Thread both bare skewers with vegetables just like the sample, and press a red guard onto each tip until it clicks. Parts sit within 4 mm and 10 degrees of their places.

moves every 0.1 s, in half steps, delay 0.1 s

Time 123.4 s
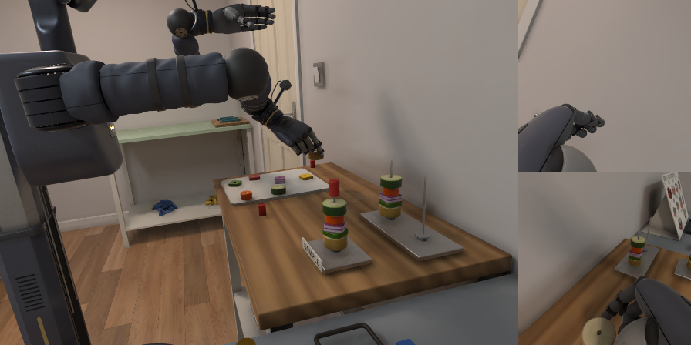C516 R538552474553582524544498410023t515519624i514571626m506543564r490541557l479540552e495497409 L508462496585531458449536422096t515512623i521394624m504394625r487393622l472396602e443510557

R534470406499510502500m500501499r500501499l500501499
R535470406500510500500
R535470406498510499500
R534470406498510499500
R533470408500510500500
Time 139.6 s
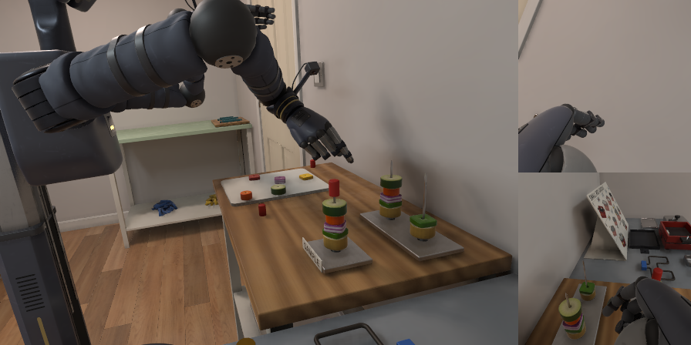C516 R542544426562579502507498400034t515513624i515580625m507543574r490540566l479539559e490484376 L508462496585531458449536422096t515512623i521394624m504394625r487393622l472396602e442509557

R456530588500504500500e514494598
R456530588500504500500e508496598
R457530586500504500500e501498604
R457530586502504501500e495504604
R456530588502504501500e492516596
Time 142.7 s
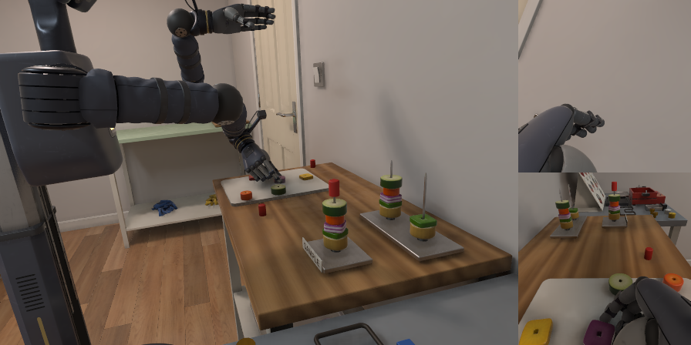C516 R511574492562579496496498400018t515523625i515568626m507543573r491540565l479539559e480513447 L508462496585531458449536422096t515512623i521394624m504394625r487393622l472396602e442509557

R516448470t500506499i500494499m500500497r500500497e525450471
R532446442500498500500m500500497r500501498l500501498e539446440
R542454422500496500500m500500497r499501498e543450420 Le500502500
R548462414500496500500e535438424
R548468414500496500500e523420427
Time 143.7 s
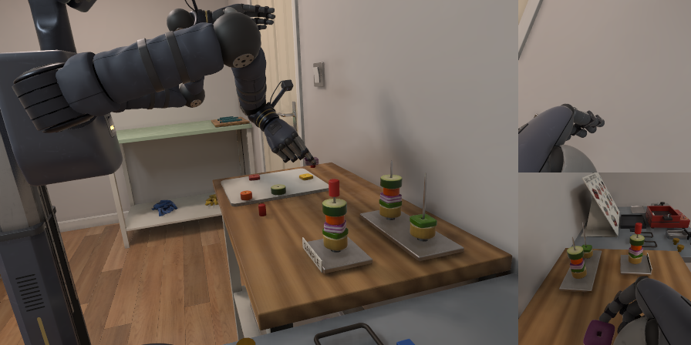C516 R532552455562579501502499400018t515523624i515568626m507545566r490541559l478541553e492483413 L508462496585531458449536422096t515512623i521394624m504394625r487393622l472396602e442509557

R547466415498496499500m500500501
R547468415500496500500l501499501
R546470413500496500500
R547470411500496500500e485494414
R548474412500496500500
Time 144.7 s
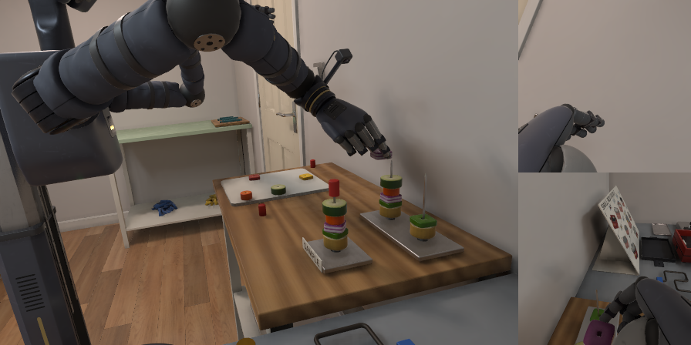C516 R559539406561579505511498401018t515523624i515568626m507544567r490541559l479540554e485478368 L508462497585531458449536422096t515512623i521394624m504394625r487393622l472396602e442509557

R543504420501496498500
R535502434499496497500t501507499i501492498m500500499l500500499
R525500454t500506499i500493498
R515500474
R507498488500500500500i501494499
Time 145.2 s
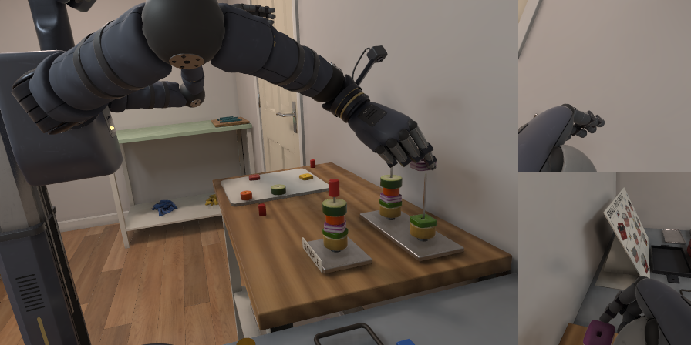C516 R569540388561579507514498401018t515523625i515567625m507544566r490541559l479540553e480483356 L508462496585531458449536422096t515512623i521394624m504394625r487393622l472396602e442509557

Rm500500501l500500501
hold
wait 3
R499500502
hold
hold
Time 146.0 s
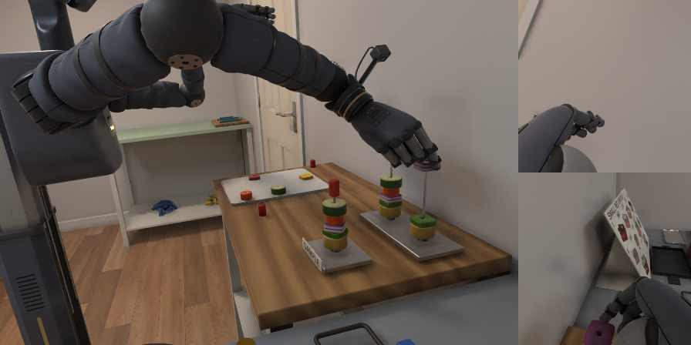C516 R569540387561579507514498401018t515523624i515568626m507544567r490541559l478540554e480484356 L508462496585531458449536422096t515512623i521394624m504394625r487393622l472396602e442509557

hold
R499506502
R499514502
R500520500
R500522500
R500532500
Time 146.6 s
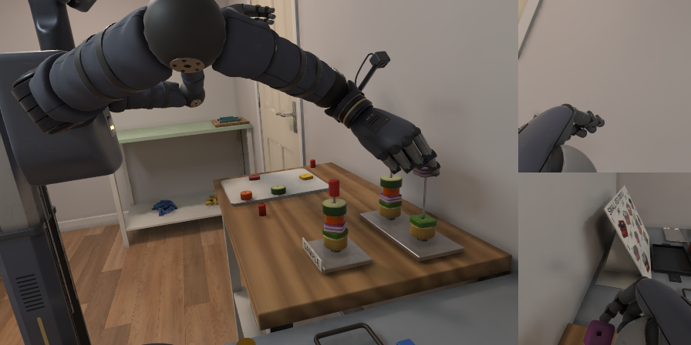C516 R569543387561579507514498401018t515523624i515568626m507544567r490541559l478540554e480485356 L508462496585531458449536422096t515512623i521394624m504394625r487393622l472396602e442509557

R500544500e506530500
R500556500
R501560498
R500554500
R497544501
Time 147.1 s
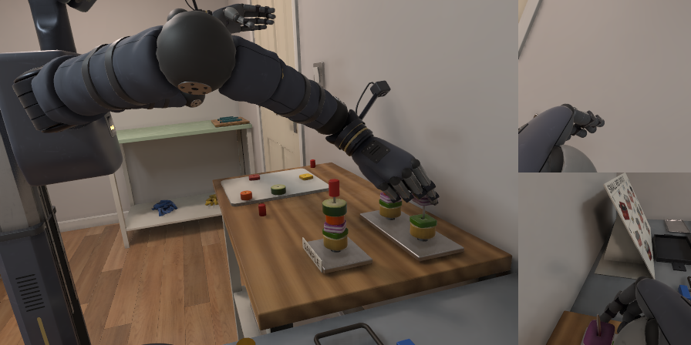C516 R569557387561579507514498401018t515523624i515568626m507544567r490541559l478540554e483491357 L508462496585531458449536422096t515512623i521394624m504394625r487393622l472396602e442509557

R497530501
R498518499
hold
hold
hold
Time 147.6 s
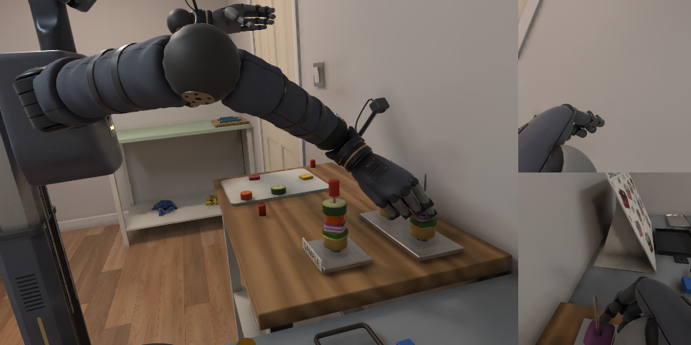C516 R569563387561579507514498401018t515523624i515568626m507544567r490541559l478540554e484495359 L508462496585531458449536422096t515512623i521394624m504394625r487393622l472396602e442509557

R499500502t501503499i500497499
R500502500t500501500i500499500
R500502500t500498500i500502500
R498498499t500497500i500503500
R487482499t500496500i500504500
R473464498t500493500i500509500m500500502r500500502l500500501
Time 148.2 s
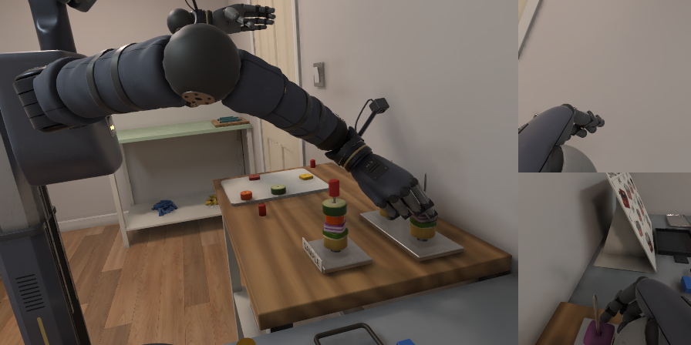C516 R569563387561579507514498401022t515520624i515570626m507544567r490541559l478540554e484495359 L508462496585531458449536422096t515512623i521394624m504394625r487393622l472396602e442509557

R457442504t500495500m500499504r500498503l500500502
R445426514m499499505r500498503l500500503
R442422531m499499505r500499503l500500502
R445430545500500500500l500500502
R440448558501500498500m500500502r500500502e502472512
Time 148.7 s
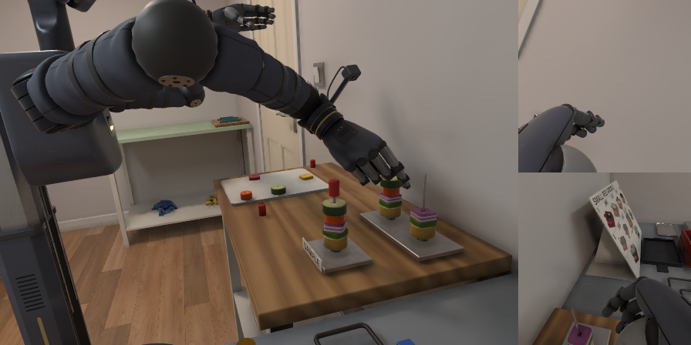C516 R555545392561579507514498401031t515515624i515579626m506543573r490540563l478540557e478489351 L508462496585531458449536422096t515512623i521394624m504394625r487393622l472396602e442509557

R432470568r500500502l501500501
R429494570l501500501
R428514572500500500500r500501502
R429528570l500499501
R429532569501498498500
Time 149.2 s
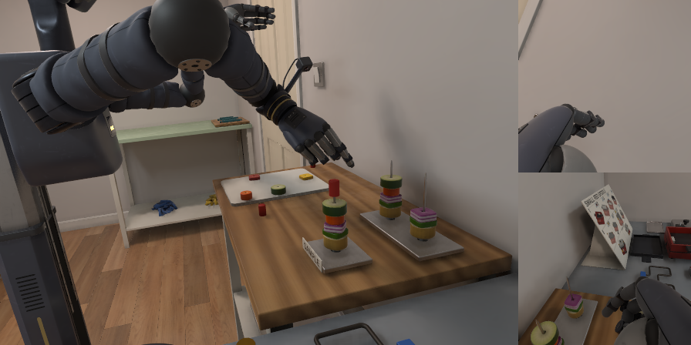C516 R537542410563578508514498401031t515515624i515579626m506543574r490540566l479540559e482484358 L508462496585531458449536422096t515512623i521394624m504394625r487393622l472396602e442509557

R429534569e533506567
R429534569e532486586
R429534569500500500500e528470602
R429532569e521466614
R429532569500500500500e514470622
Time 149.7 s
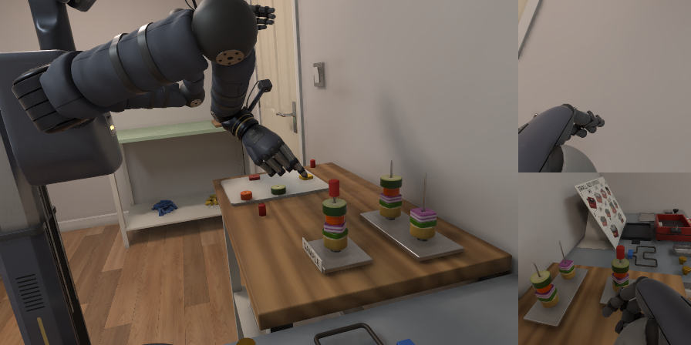C516 R517551429564577508515498401031t515515624i515579626m506543574r490540566l478539559e490482379 L508462496585531458449536422096t515512623i521394624m504394625r487393622l472396602e442509557

R428532568e507482623
R428532566500500500500e501502617
R430532567501500498500e500534601
R430534567
R433532566
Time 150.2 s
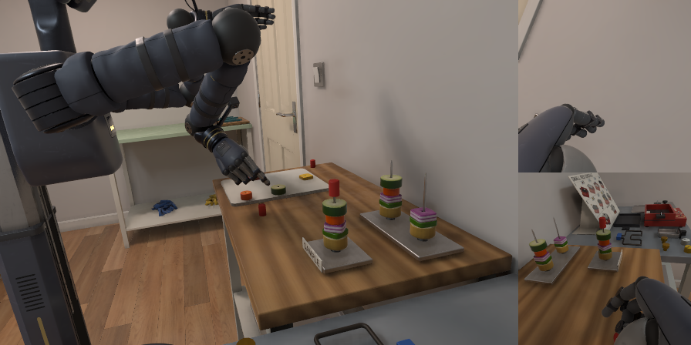C516 R497560448565576508515498401031t515515624i515579626m506543574r490540566l478539559e492482411 L508462496585531458449536422096t515512623i521394624m504394625r487393622l472396602e442509557

R439528560
R448524550
R462516535
R477510519
R491504507
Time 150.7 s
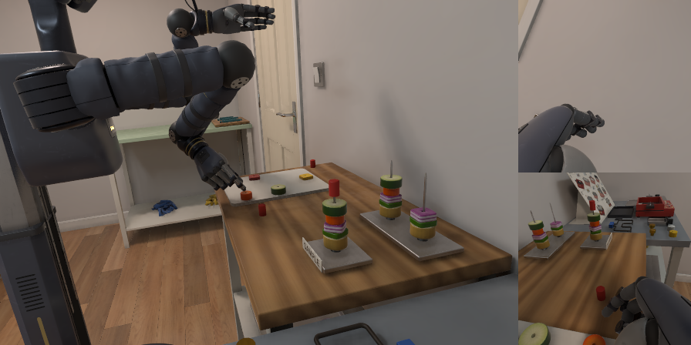C516 R483567461565576508515498401032t515515624i515579626m506543574r490540566l478539559e489493431 L508462497585531458449536422096t515512623i521394624m504394625r487393622l472396602e442509557

hold
hold
R500500500
R502502501501500498500t500504500i500495500
R510510502t500505500i500494500
R516520502t500505500i500494500
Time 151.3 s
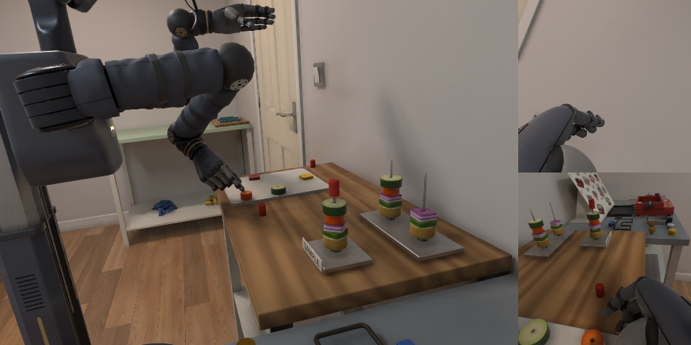C516 R483567462565575508515498401030t515515624i515578626m506543574r490540566l478539559e488493433 L508462496585531458449536422096t515512623i521394624m504394625r487393622l472396602e442509557

R514524501t500504500i500494500
R510522502t500504500i500493500
R504518501t500504500i500493500
R500514500t500504500i500493500e505520493
R500508500t500505500i500493500e506518491
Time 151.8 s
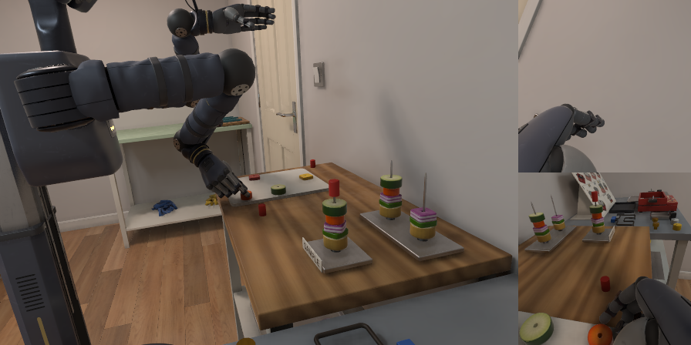C516 R486573462565575508515498401019t515522625i515568626m506543574r490540566l478539559e488497433 L508462496585531458449536422096t515512623i521394624m504394625r487393622l472396602e442509557

Rt500503499i500495498
Rt500507498i501492497m500500498r500500498l501500499
Rt501512497i502489496m500500497r500500497l501500497
R500498500t500513497m500500497
R500478500m500500497r500500497l501500497e500470500
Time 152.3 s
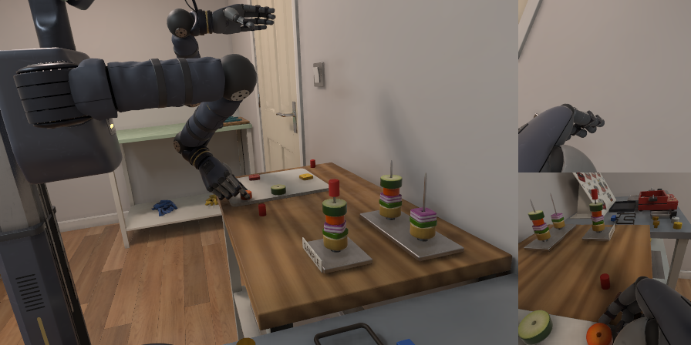C516 R486574462565575508515498401016t516523624i515565625m506543572r490540565l479539558e489499432 L508462496585531458449536422096t515512623i521394624m504394625r487393622l472396602e442509557

R504456495i501489497m500500497r500500497e500448496
R527446476m500500497l501501498e506436470
R552448452m500500497r500500497l500500498e515436435
R568458437e517446414
R575468431m500500497r500500497l500500498e513454408
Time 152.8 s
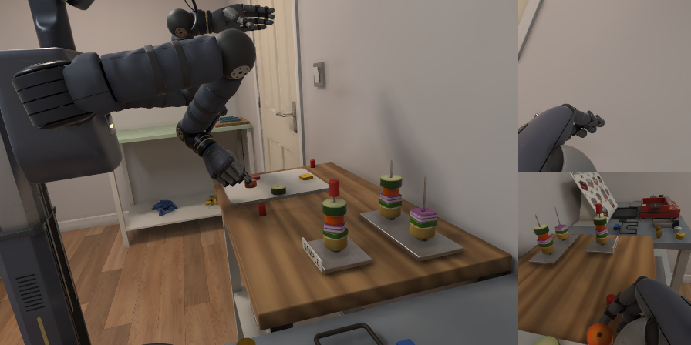C516 R492563457565575509515498401016t515524624i515565625m506544568r490540561l479540554e490486425 L507462497585531458449536422096t515512623i521394624m504394625r487393622l472396602e442509557

R575470431
R574470433m500500497r500501498l500501498
R574470433
R574470433e491478404
R575472431m500501499r499501499l500501499e486486406
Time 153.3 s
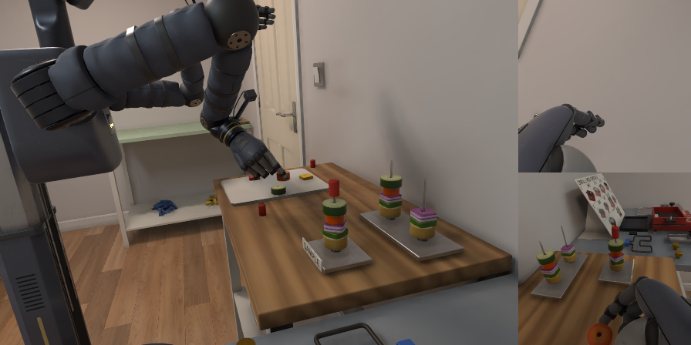C516 R513555438565575509515498401016t515524624i515565625m506544564r491541557l479540552e492475399 L508462496585531458449536422096t515512623i521394624m504394625r487393622l472396602e442509557

R575472431
R574470433
R574470433r500501499l500501500e478502420
R574470433e479526414
R575470431e478540416
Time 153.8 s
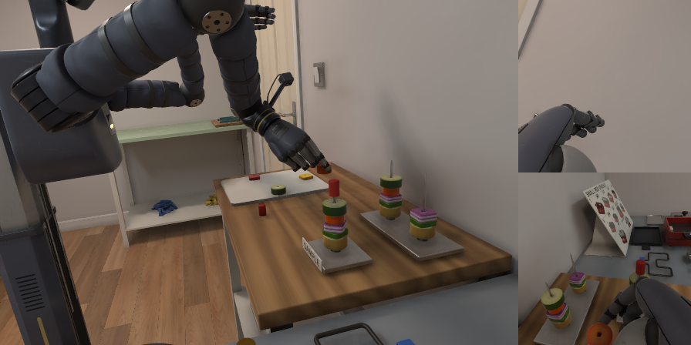C516 R534547419565575509515498401016t515524624i515565625m506544563r490542556l478542551e486472375 L508462496585531458449536422096t515512623i521394624m504394625r487393622l472396602e442509557

R576474429e478534431
R575476431e479530444
R574480433
R574486433
R570494440
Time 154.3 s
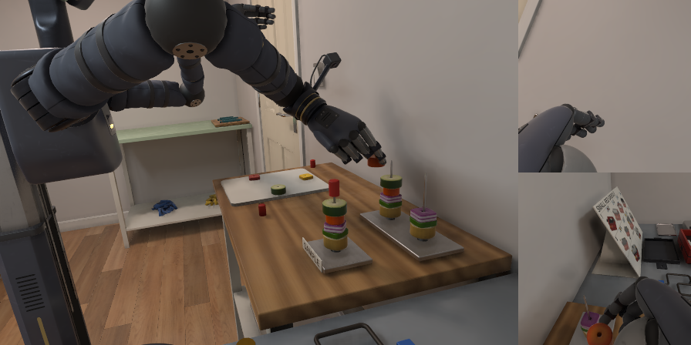C516 R555540400565576509515498401016t515524624i515565625m506545563r490542556l478542551e480481357 L508462496585531458449536422096t515512623i521394624m504394625r487393622l472396602e442509557

R558500448e498522488
R540502464e499522491
R523502479
R510500491
hold
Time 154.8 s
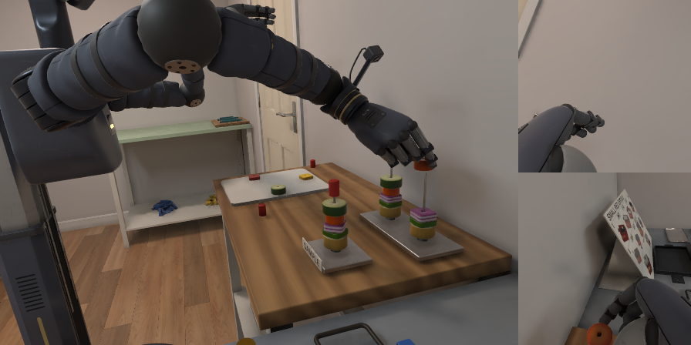C516 R569540387565575508515498401016t515524624i515565625m506545563r490542556l478542551e479485354 L508462496585531458449536422096t515512623i521394624m504394625r487393622l472396602e442509557

hold
hold
R499508502
R499516502
R500522500
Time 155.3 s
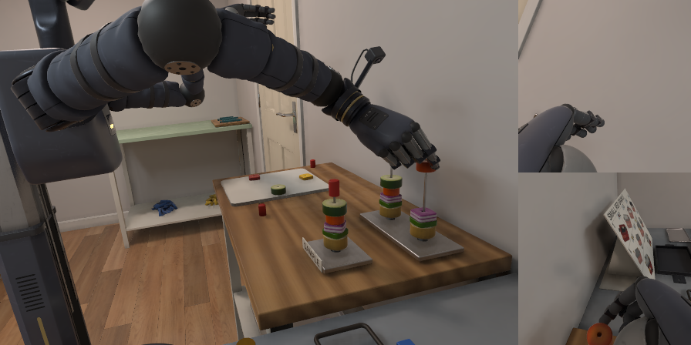C516 R569541387565575509515498401016t515524624i515565625m506545563r490542556l478542551e479485354 L508462496585531458449536422096t515512623i521394624m504394625r487393622l472396602e442509557

R500526500
R500540500
R500556500
R500558500
R500550500
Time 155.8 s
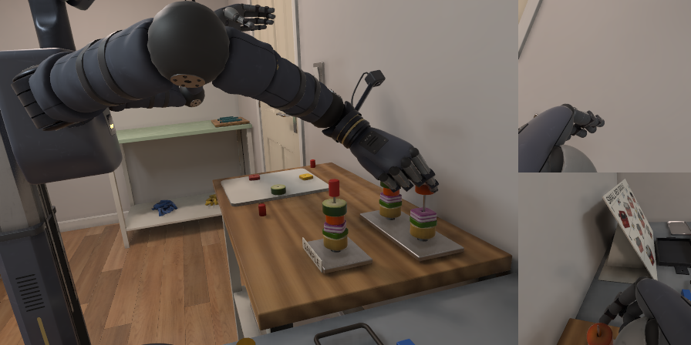C516 R569552387565575508515498401016t515524624i515565625m506545563r490542556l478542551e481489355 L508462496585531458449536422096t515512623i521394624m504394625r487393622l472396602e442509557

R497536501
R497520501
R500508500
hold
hold
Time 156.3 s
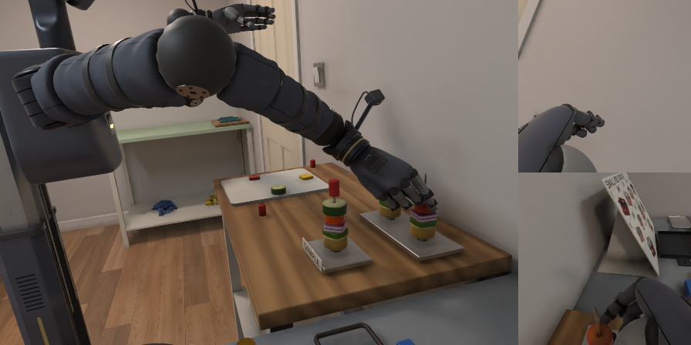C516 R569559387565575509515498401016t515524624i515565625m506545563r490542556l478542551e483493357 L508462496585531458449536422096t515512623i521394624m504394625r487393622l472396602e442509557

hold
Rt501506499i501494499
R500502500t500501500i500499500
Rt500498500i500501500
R496498500t500497500i500502500
R484482498t500496500i500504500
R470464501t500493500i500511500m500499503r500499502l500499501
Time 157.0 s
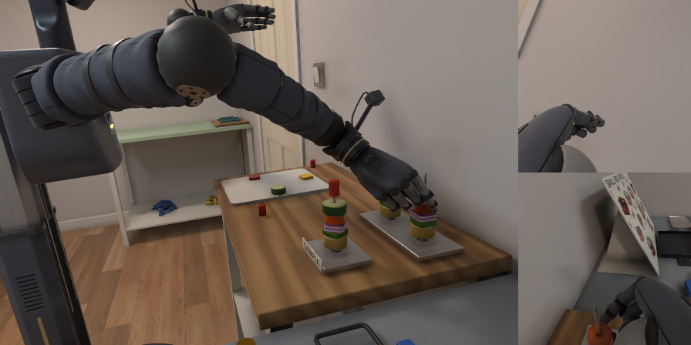C516 R569559387565575509515498401019t515522624i515567626m506545563r490542556l478542551e482493357 L508462496585531458449536422096t515512623i521394624m504394625r487393622l472396602e442509557

R455454521500496500500t500488500i500516499m500500506r500497503l501498505
R445454545500490500500t500491500m500498507r500499506l500499503e486474486
R451466573500484500500t500495500i500506500m500500506r500499504l501498506
R461482592499480502500m500500505r500500503
R464492600499480502500m500501504r500500502
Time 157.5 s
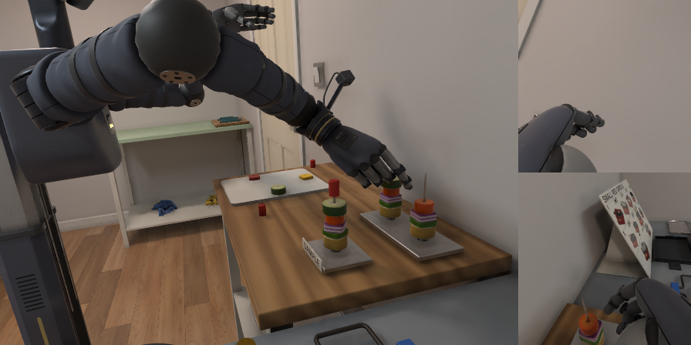C516 R557549396565575513522498403038t515510624i515583625m506543570r490540561l478540555e479487353 L507462496585531458449536422096t515512623i521394624m504394625r487393622l472396602e442509557

R464494600500480500500r500500502l500500502
R462496599500478500500r500500502e523490544
R459498598500478500500r500500502e523488546
R452504593500478500500r500500502e522494548
R443514587502478501500e520500547
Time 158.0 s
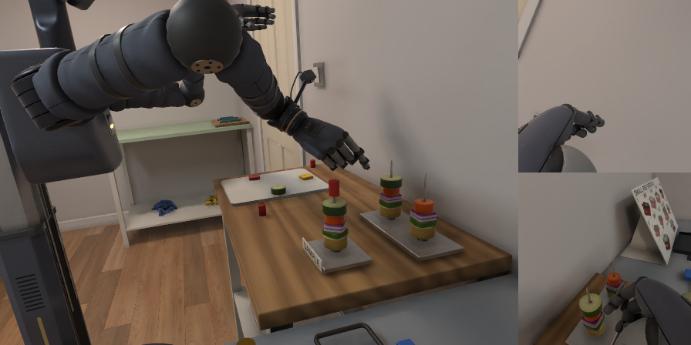C516 R547547424560575525541498409039t515510624i515583626m506544574r490540564l478539559e486485365 L508462496585531458449536422096t515512623i521394624m504394625r487393622l472396602e442509557

R438526581502478501500
R432534572500478500500
R430538567500480500500
R426540565500480500500
R426542565500478500500
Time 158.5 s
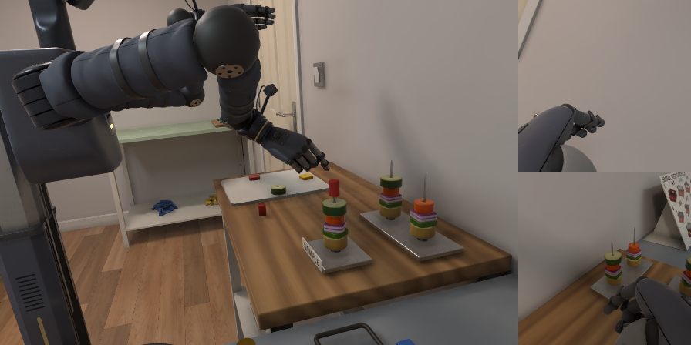C516 R529554447554575537559498419039t515510624i515583626m506544574r490540566l479539559e491488378 L508462496585531458449536422096t515512623i521394624m504394625r487393622l472396602e442509557

R428542562500478500500
R435538556502482501500e512524556
R444532549501484503500e507520552
R461522534499488502500e503516540
R477512521500494500500
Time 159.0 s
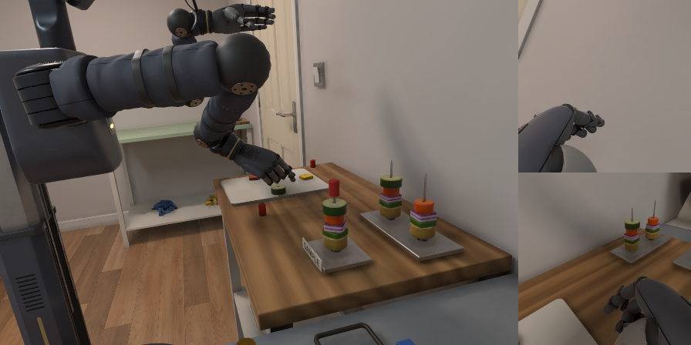C516 R510565463546576547573498431039t515510624i515583626m506544574r490540566l479539559e495495394 L508462496585531458449536422096t515512623i521394624m504394625r487393622l472396602e442509557

R490506509
R497502501500498500500
hold
hold
hold
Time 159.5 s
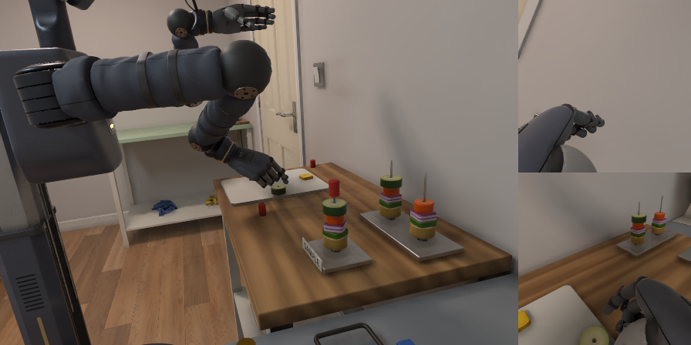C516 R507567466544575548575498434039t515510624i515583626m506544574r490540566l479539559e495496397 L508462496585531458449536422096t515512623i521394624m504394625r487393622l472396602e442509557

hold
hold
R501500498
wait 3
R504512506t500505500i500495500
R507522509
